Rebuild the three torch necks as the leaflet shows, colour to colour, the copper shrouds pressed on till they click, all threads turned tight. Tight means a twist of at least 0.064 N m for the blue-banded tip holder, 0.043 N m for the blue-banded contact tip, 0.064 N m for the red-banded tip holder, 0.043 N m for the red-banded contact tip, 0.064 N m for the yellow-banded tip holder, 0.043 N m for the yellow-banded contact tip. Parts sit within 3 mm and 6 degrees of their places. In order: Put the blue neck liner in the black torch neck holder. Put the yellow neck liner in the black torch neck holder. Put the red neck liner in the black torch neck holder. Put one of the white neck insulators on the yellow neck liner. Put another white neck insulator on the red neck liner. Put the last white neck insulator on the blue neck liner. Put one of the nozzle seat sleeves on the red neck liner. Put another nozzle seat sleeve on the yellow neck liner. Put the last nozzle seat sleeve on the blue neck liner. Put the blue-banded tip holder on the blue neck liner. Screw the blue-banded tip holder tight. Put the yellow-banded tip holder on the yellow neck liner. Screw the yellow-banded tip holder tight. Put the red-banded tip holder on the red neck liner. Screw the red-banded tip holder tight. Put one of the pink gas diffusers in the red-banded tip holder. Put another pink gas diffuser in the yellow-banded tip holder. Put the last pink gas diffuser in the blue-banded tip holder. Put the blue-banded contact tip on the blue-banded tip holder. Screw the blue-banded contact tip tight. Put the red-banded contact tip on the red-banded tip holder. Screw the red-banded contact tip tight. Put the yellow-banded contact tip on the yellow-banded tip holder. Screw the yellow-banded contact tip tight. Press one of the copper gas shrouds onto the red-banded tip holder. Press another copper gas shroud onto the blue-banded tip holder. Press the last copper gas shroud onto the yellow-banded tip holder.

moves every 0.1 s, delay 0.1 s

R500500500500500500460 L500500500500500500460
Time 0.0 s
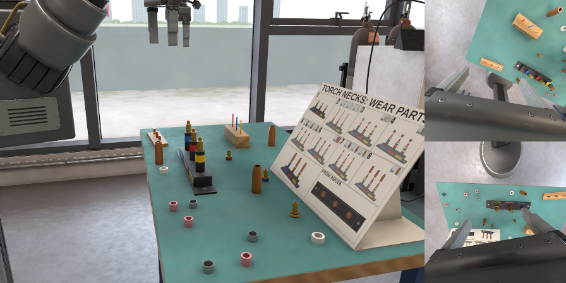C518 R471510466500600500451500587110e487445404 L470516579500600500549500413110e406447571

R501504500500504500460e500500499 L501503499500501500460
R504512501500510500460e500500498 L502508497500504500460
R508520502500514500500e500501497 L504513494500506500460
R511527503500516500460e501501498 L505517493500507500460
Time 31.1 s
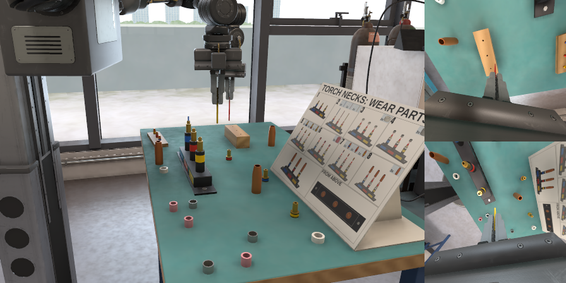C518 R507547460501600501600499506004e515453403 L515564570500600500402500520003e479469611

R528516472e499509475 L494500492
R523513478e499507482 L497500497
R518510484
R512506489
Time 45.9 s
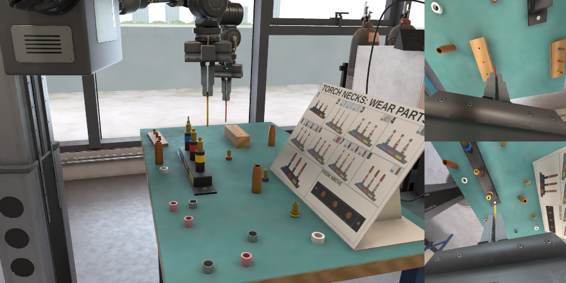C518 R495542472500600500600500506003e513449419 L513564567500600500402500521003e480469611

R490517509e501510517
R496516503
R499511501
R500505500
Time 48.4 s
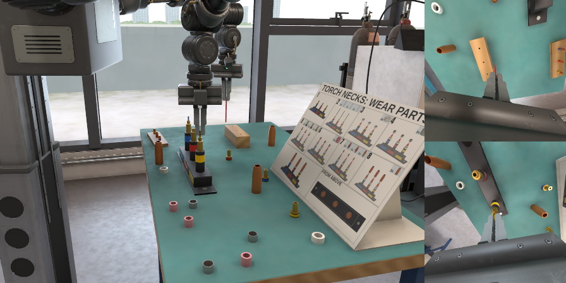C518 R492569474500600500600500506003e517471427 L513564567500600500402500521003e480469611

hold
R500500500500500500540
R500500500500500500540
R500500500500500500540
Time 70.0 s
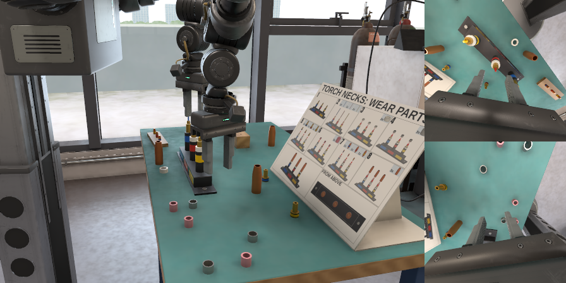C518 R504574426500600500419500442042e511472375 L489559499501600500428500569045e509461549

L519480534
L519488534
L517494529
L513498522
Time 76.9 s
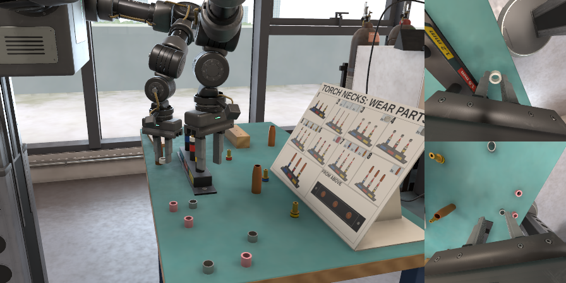C518 R502577432499600500430500428042e506474381 L465591496500600500410500544024e480492546

R533513454 L508444520e502448524
R532518456e481517465 L514446524e498450531
R530523459 L521449527e493454533
R527527463 L526455530e490458538
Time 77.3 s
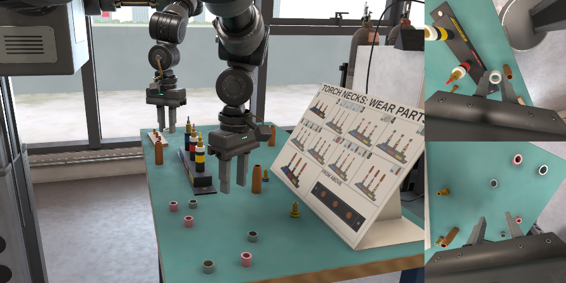C518 R515583415499600500430500428042e500479367 L469570504500600500410500544024e480473557

R522528470 L528463531e488467537
R515527480 L528475530e488477533
R508523489 L522491526e491491524
R504516496 L517503519
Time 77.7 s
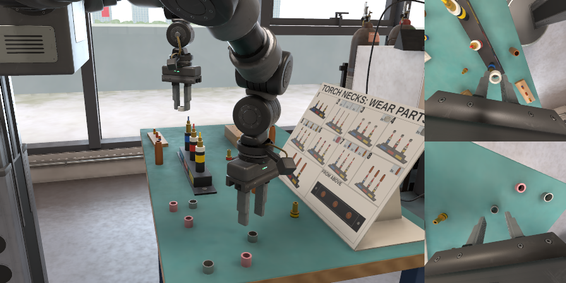C518 R522594406499600500430500428042e498485365 L480559516500600500410500544024e475463570

R501509499 L509512511
L504514504
R500501500 L501510500
hold
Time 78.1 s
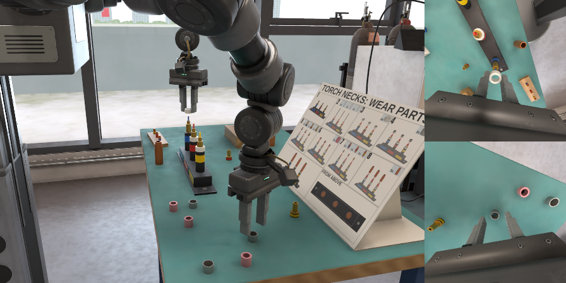C518 R522597406500600500430500428042e499487365 L482564518500600500410500544024e475466572

hold
hold
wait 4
L500506500
L499512500
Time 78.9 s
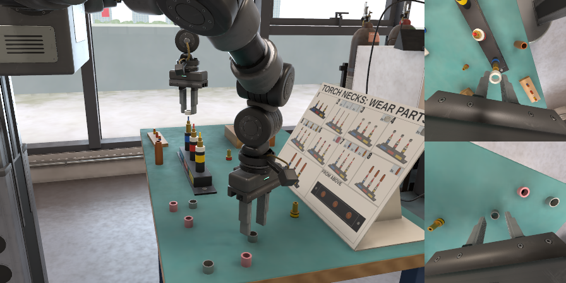C518 R522597406500600500430500428042e499487365 L482564518500600500410500544024e475467572

L499516500
L500515500
L500512500
L499508500500501499500
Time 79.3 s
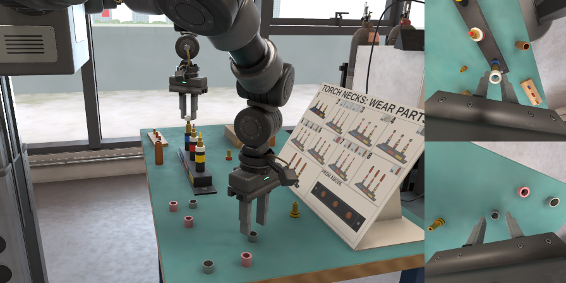C518 R522597406500600500430500428042e499487365 L482570518500600500410500544024e476472571

L499505500500508499500
L499504500500515500500
L500502500500519500500
L499501500500520500500
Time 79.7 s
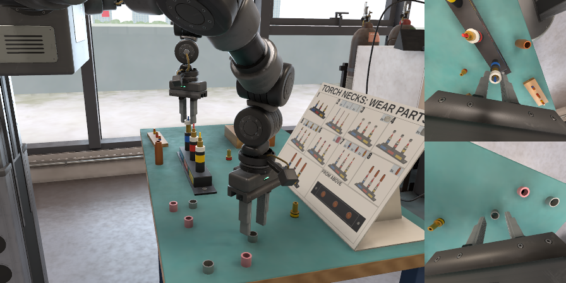C518 R522596406500600500430500428042e499487365 L482572518500600500417500555024e476473571

L500500500500520500500e500495498
L500501499500520500500
L500501500500520500500
L500500500500519500500
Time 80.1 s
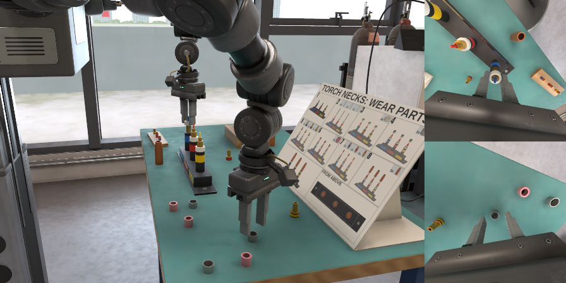C518 R522597406500600500430500428042e498487365 L482573518500600500435500576024e476472570

L500500501500513500500
hold
hold
hold
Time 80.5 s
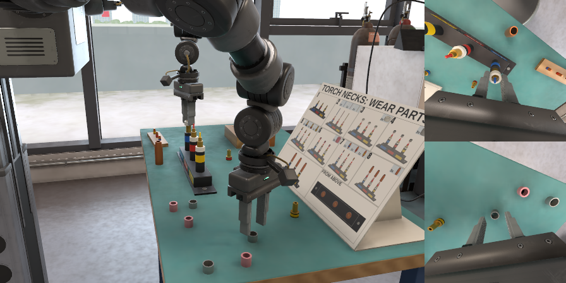C518 R522597406500600500430500428042e498487365 L482573518500600500447500585024e476472570

R500505501 L499505500
R500510502e500511502 L499510500
R500513502e499514501 L500513500
R499513501e498515500 L500513501
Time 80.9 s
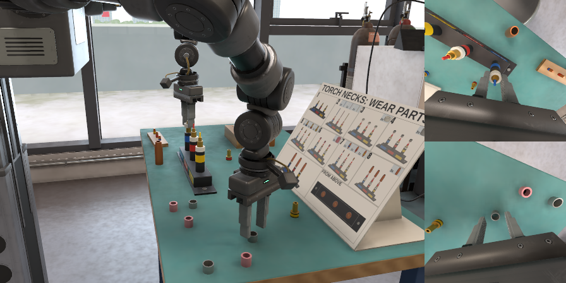C518 R522600406500600500430500428042e498490365 L482576518500600500447500585024e477474570

R500510500e500510502 L500510500
R500506500 L500506500
R500503500 L500503500
hold
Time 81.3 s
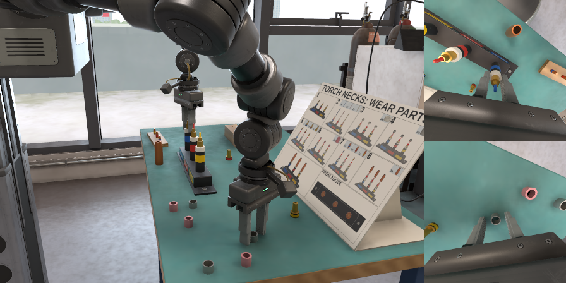C518 R522603406500600500430500428042e498493366 L482579518500600500447500585024e477477569

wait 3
R500500500500500500474 L500501501500500500517
hold
hold
L500500500
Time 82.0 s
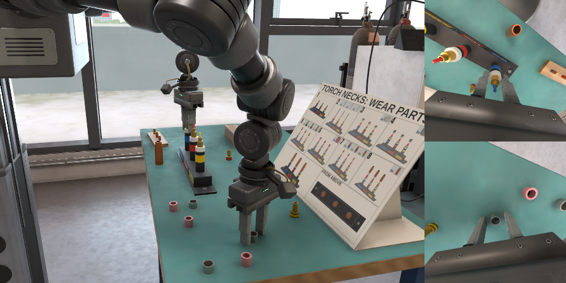C518 R522603406500600500430500428025e498493366 L482579518500600500447500585041e477477569

hold
hold
R499497500 L499497500500497500500
R499492500 L499491500500492500500
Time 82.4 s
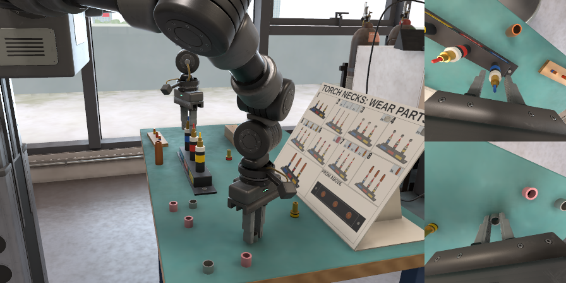C518 R522603406500600500430500428020e498493366 L482579518500600500446500584041e477477569

R498484505 L500482500500489500500
R495477514 L500472500500487500500
R491471524 L500467500500487500500
R487467534 L501467502500486500500
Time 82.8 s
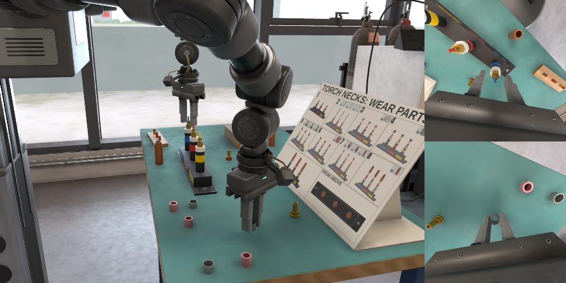C518 R520595411500600500430500428020e499489366 L482569518500600500433500574041e476470571

R485465541 L509474507500487500500
R484466544 L520482516500487500500
R484467546e516480531 L532490524500487501500e493490514
R483468546 L540497531500487501500
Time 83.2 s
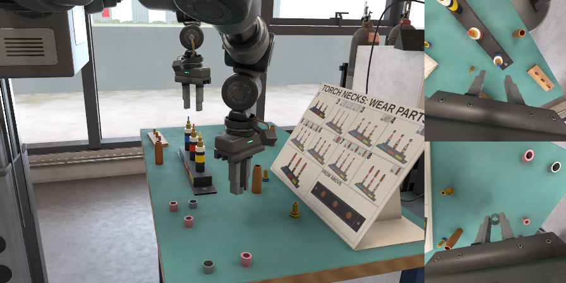C518 R514581427500600500430501428020e504482375 L489561523500600500420500561041e473464575

R482469546 L544503534500486500500
R482471547500500500500 L545509535500486499500
R482472548 L545513535500487499500
R482474548e510475549 L545517534500487500500
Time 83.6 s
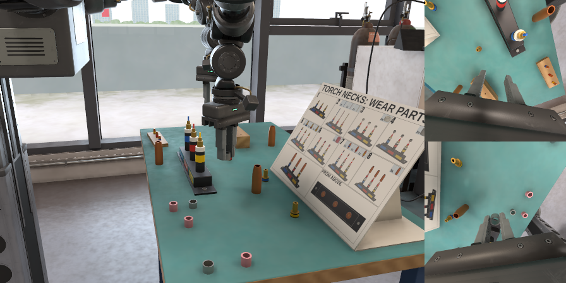C518 R507569446501600500430501428020e509475390 L506564537500600500411500545041e472467579

R481475549e507469553 L544518533500487500500
R481478550e504473554 L542518531500487499500
R480482552 L537515528501487499500
R480486553 L530512523501487499500
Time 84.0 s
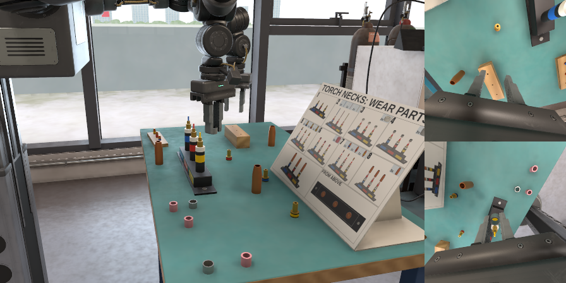C518 R499560465501600500430500428020e511465412 L523571550499600499404500528041e474474576

R480491553 L522509516501487499500
R480495553 L515507510500486499500
R481499550 L508504505500489499500
R483502544e490499546 L503502502
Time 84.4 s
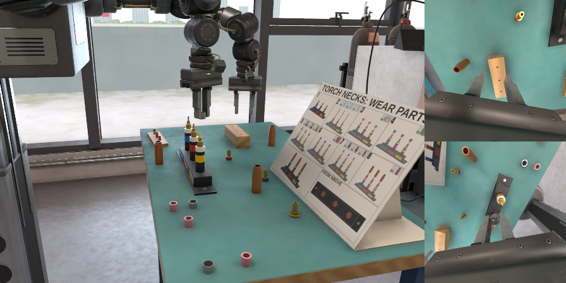C518 R492558486500600500430500428020e509465433 L529574554500600500401500511041e476478572

R487506534e489494538
R492511522e491498528
R495514511e496505515
R498513504e499509507
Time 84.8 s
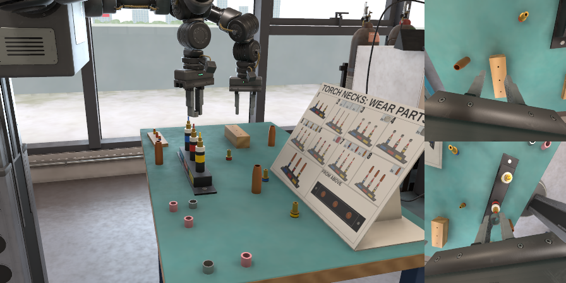C518 R487562496500600500431500428020e506465445 L529574555501600500400501510041e476479572

R500509501e500505502
Re500503501
hold
hold
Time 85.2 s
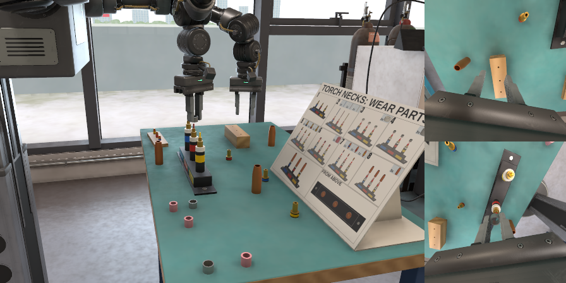C518 R488564496500600500430500428020e506466446 L530574555501600500400501510041e476478572

hold
L500500500
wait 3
R499506500
R499512499
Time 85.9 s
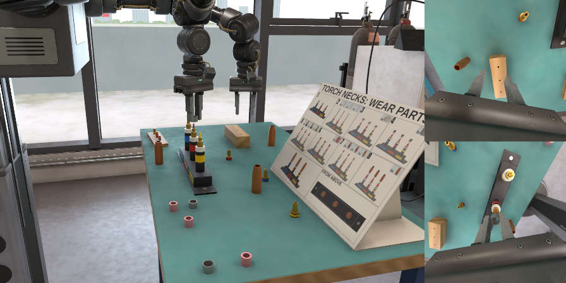C518 R487564496500600500430500428020e506467446 L530574555501600500400501510041e476479572

R499516499
R500515499
R499512500
R499508500500499500500
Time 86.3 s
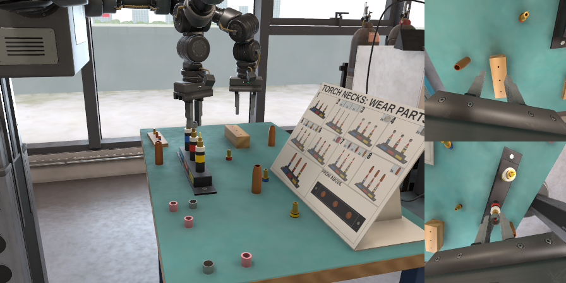C518 R487570496500600500430500428020e506472446 L530574555501600500400501510041e476479572

R500505500500492500500
R501504499500485500500
R500503500500481500500
R500502500500480500500
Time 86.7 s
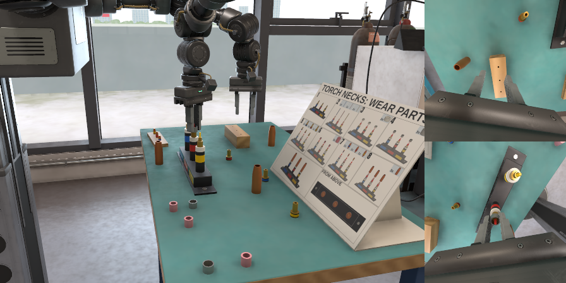C518 R487572496500600500440500420020e506472447 L530574555501600500400501510041e476479572

R499503500500479500500e498495504
R499502500500479500500
R499500500500480500500
R500500500500481500500
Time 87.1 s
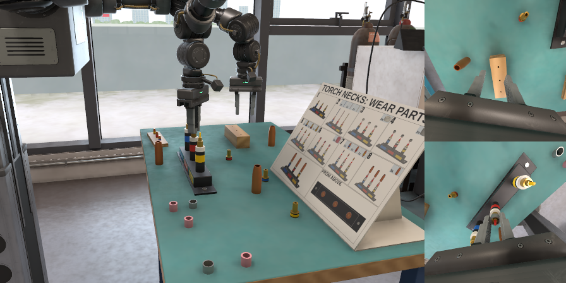C518 R487573496500600500465500406020e506470448 L530574555501600500400501510041e476479572

R500500500500487500500
hold
hold
hold
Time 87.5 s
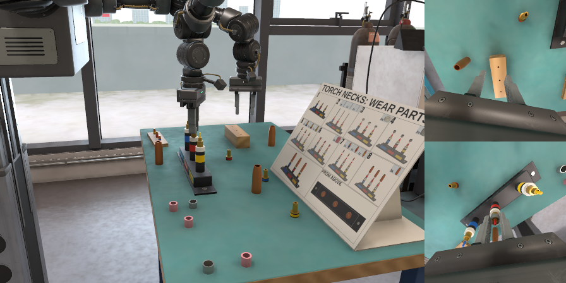C518 R487573496500600500479500402020e505470448 L530574555501600500400501510041e476479572

R500504500
R500508499
R500509499
R500506500
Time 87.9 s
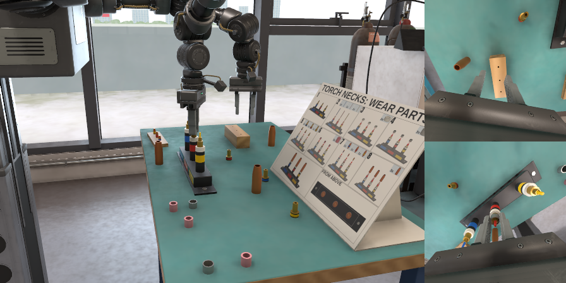C518 R487575496500600500479500402020e506472448 L530574555501600500400501510041e476479572

R500503500
hold
hold
R500501500500500500522
hold
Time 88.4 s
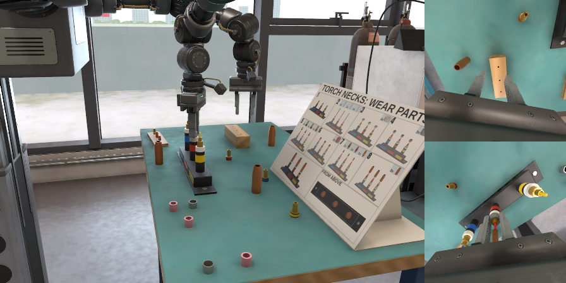C518 R487576496500600500479500402020e506472449 L530574555501600500400501510041e476479572

hold
R500500500
hold
hold
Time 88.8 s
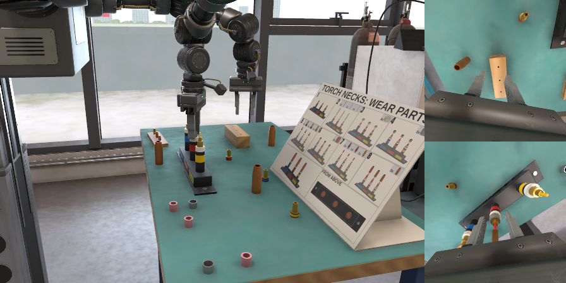C518 R487576496500600500479500402042e506473449 L530574555501600500400501510041e476479572

R500497500
R500492500
R500483500
R499474500
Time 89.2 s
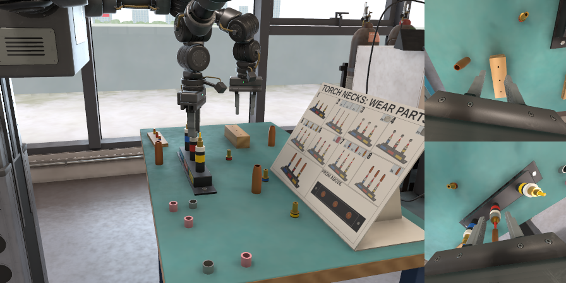C518 R487573496500600500479500402042e506470448 L530574555501600500400501510041e476479572

R499471497
R500475492
R502481480
R504488466e507485468
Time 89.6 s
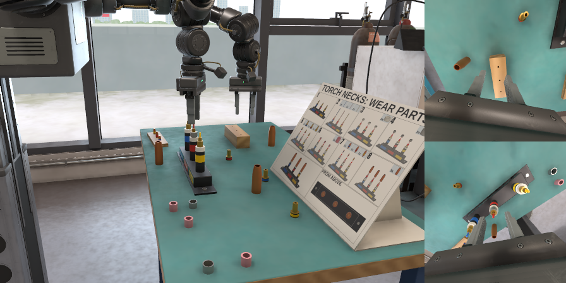C518 R487563493500600500479500402042e506463443 L530574555501600500400501510041e476479572

R506493453e509488457
R506497445e509493450
R506500441e508496445
R505502441
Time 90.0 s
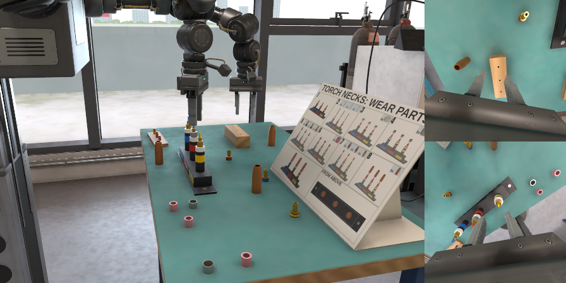C518 R490561473500600500479500402042e509459425 L530574555501600500400501510041e476479572

R506504440
R507506441
R507509441
R506512442e493509439
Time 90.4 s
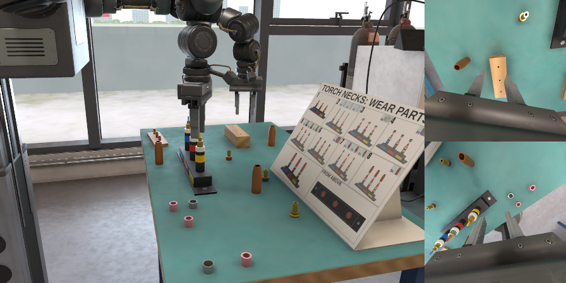C518 R493564449500600500479500402042e510461401 L530574555501600500400501510041e476479572

R506515442
R506517443e484523435
R505519444
R506521445e474529438
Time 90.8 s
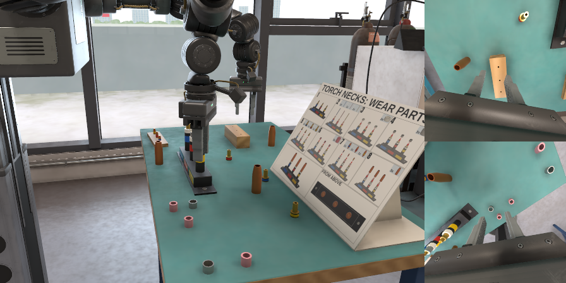C518 R495570427500600500479500402042e504469375 L530574555501600500400501510041e476479572

R506523445e469527440
R505524445
R504524446
R505526447e462522455
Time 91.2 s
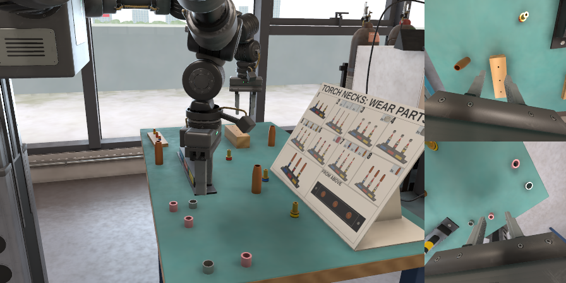C518 R497579406500600500479500402042e491479354 L530574555501600500400501510041e476479572

R505527448
R504527451
R504524459
R503523469
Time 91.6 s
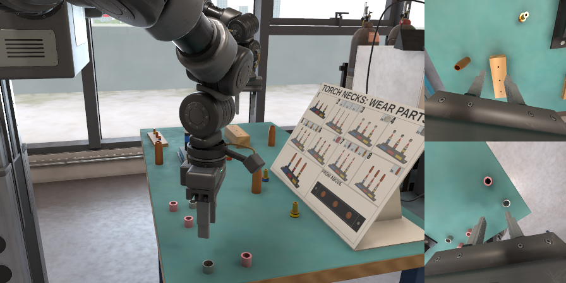C518 R499590386500600500479500402042e478485341 L530573554501600500400501510041e476479573

R502520481
R500515492
R500509498
hold
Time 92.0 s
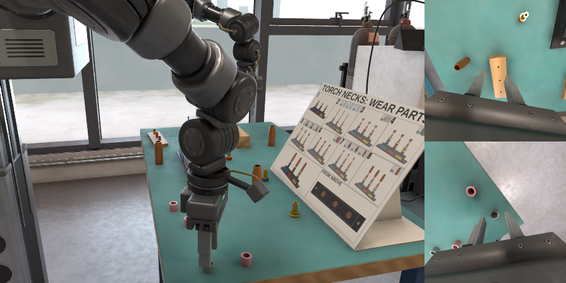C518 R500596381500600500479500402042e476488340 L530574555501600500400501510041e476479573

hold
hold
R500500501
hold
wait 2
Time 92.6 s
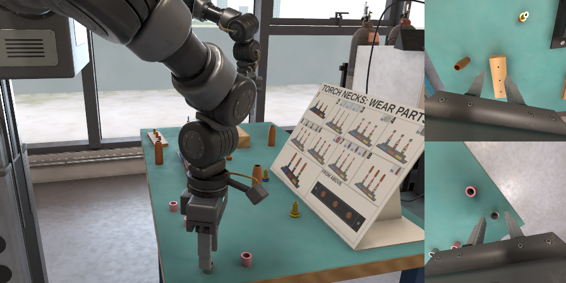C518 R500597382500600500479500402042e476488340 L530574555501600500400501510041e476479572

R500504501e504499504
R500509502
R500513502
R500514500
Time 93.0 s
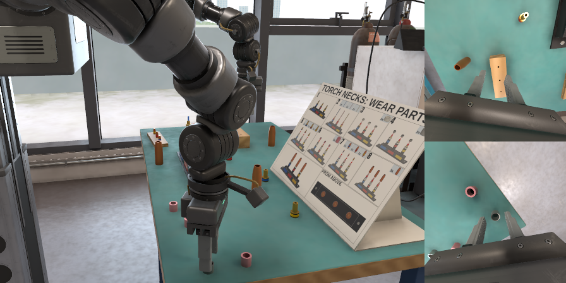C518 R500600382500600500479500402042e478489341 L530574555501600500400501510041e476478572

R500510500
R500506500
hold
hold
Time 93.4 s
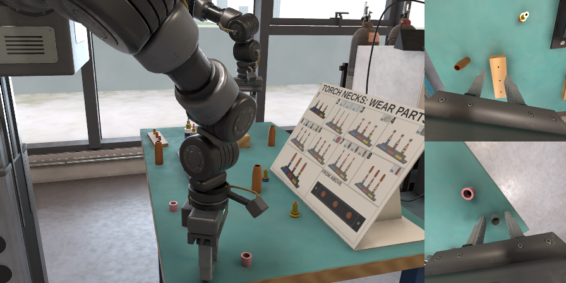C518 R500603382500600500479500402042e479491342 L530574555501600500400501510041e476478572

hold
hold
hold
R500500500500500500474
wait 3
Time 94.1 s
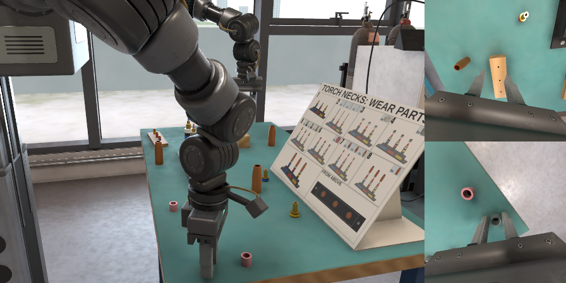C518 R500603382500600500479500402020e479491342 L530574555501600500400501510041e476478572

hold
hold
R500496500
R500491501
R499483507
